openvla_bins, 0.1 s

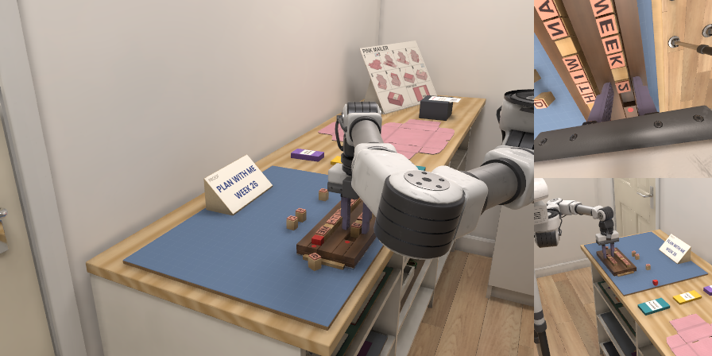R 183 96 989, 2 93 37, 87 16 -46, 31. Base. Camera 498, -2 -93 -36

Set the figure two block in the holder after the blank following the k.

128 126 127 128 128 128 71 128 128 128
